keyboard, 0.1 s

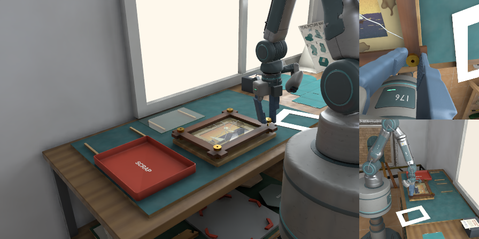R 300 473 1036, 6 100 1, 96 -6 29, 24. Base. Camera 557, -2 40 91, 100 6 0

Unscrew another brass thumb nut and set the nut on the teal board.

> a1 r7 w3 e2 x10
